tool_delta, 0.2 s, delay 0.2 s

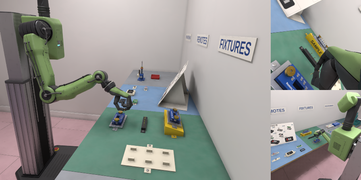R -40 406 860, 14 94 -30, 99 -14 3, 0, tips 18 38 106, 19 52 108, 6 43 71, -10 40 63. Base. Camera 475, 1 31 95, 100 -4 0

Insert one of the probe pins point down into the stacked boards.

R497480512502504508501t500500499i500499500m500500501r500500500
